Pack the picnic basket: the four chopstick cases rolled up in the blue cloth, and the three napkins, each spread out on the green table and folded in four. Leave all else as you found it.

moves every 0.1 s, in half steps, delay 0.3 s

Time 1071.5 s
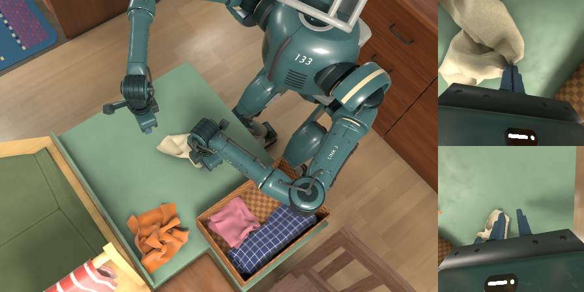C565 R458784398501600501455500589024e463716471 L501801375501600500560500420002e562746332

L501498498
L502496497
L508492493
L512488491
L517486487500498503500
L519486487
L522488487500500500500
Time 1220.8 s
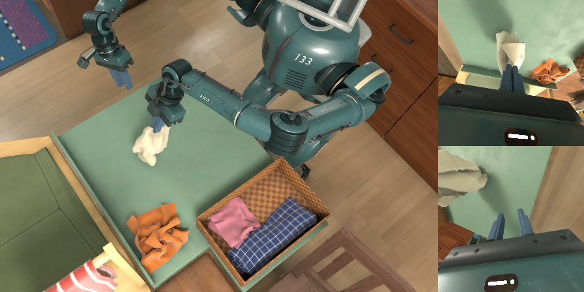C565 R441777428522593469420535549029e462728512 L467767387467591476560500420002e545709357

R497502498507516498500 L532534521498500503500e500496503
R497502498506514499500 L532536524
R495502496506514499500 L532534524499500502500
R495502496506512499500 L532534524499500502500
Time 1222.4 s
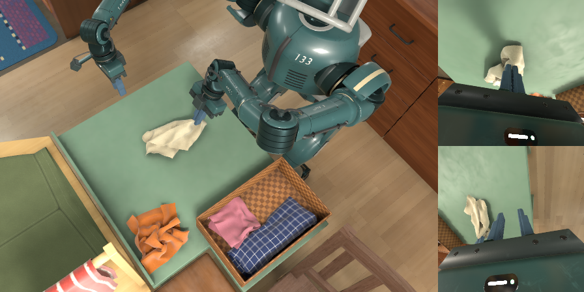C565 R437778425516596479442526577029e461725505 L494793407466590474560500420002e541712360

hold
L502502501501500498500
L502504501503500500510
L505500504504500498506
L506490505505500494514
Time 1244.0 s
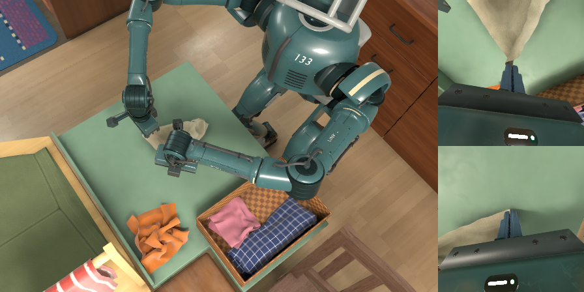C565 R456800400501600499436501577002e460727473 L481784364492599511598510481002e557725337

R498446503498474499500 L501474498500482497500
R496446502497472500500 L500472497498482496500
R493448502497468500500 L498468499497480498500
R493452502498466503500 L498468499498478499500
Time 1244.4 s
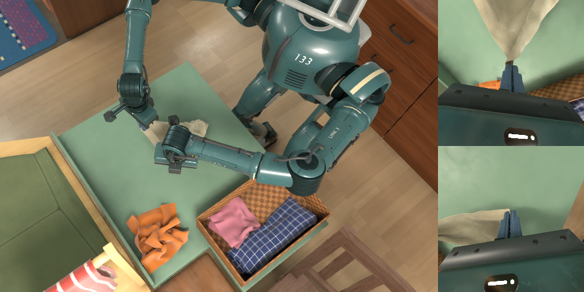C565 R455790401503600497426505567002e460723476 L481780364493599509599508490002e557721338

R496456502499464504500 L500466500498476499500
R494458501499464504500 L498466499498476499500
R493460500496466505500 L497466500497478500500e500474510
R492462501496466505500 L497466498497478500500e503474510
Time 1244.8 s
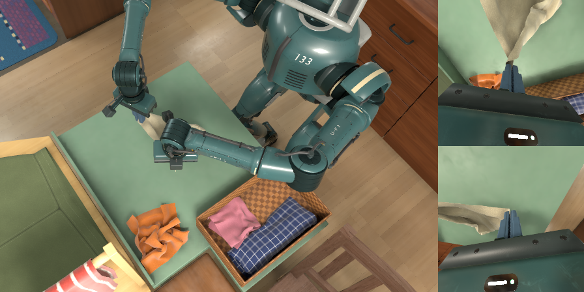C565 R454778401502600495411504545002e461719478 L481773364494600507600506508002e557718339

R492460501496464505500 L498466499499478502500e504476508
R492458501498464506500 L498466496499478502500
R492458501498466506500 L498464496498480503500
R492456501497466508500 L497462498498480503500
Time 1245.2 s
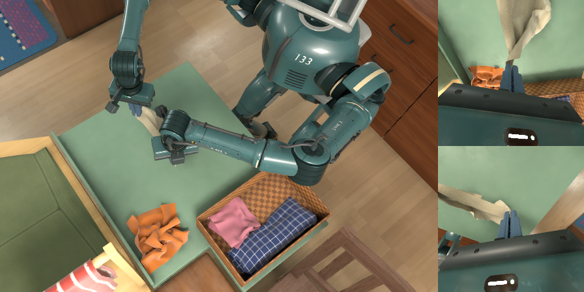C565 R453769402500600494402502520002e461716480 L481765364492600504597506524002e557712341

R492456501498464509500 L495460496498482503500
R489454502498464509500 L495460496496482502500
R487454501498466509500e507478500 L494458495495484504500
R487454501498466509500 L492456494496484505500
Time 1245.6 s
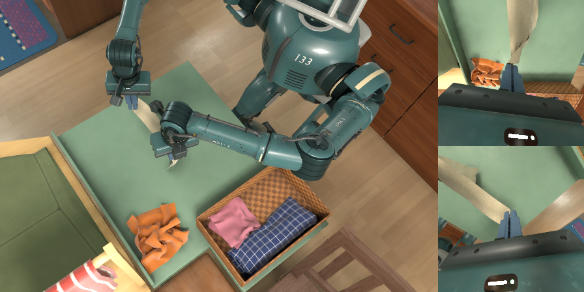C565 R451759402497600491400497493002e462714481 L480757363490599502592509539002e558708343

R487452501499466512500 L493456492496484505500
R487452501499468512500 L492456491495486506500
R484454501499468512500 L490456490495486506500
R484458501501470513500 L492458491495488506500e503476517
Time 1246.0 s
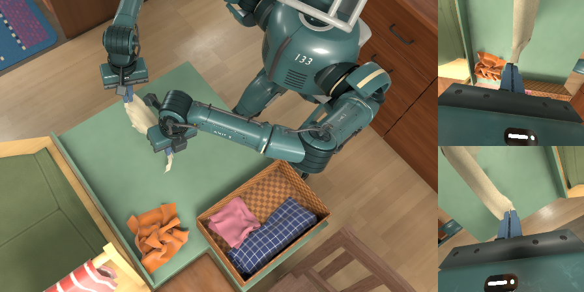C565 R449749401494599488406490467002e463710481 L478748363486599498586513550002e558704345

R487462501501474513500 L492464491494490505500
R490474500501482508500 L496474492495492504500
R492484501501490506500 L499484492
R495494504 L500494493
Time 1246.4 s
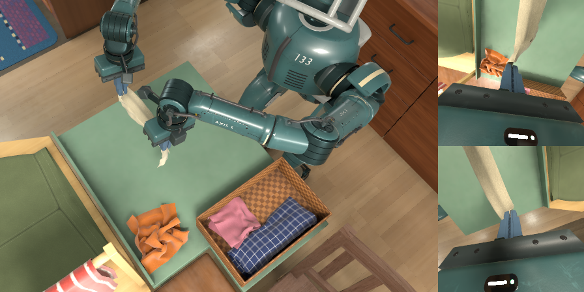C565 R446740401489598485417482447002e465707481 L476738362481598494580519557002e558700348

hold
hold
R495502504
hold
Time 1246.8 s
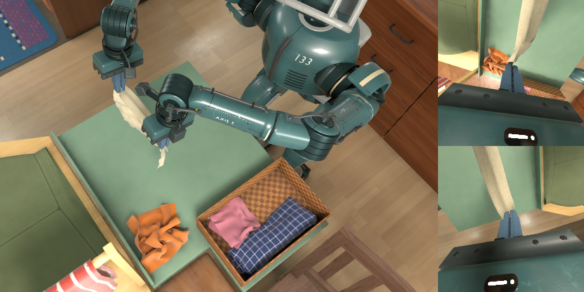C565 R446736401487598483422479441002e465705480 L476735361480598493579520558002e558698350

hold
hold
hold
hold
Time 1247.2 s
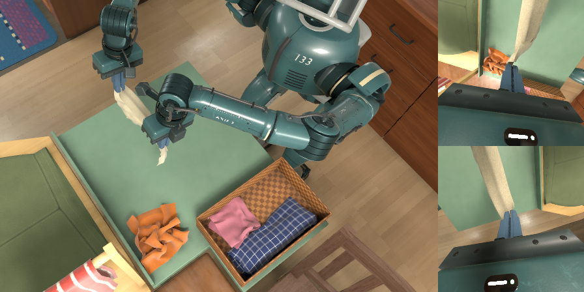C565 R446736401487598483422479441002e465705480 L476735361480598493579520558002e558698350

hold
hold
hold
hold
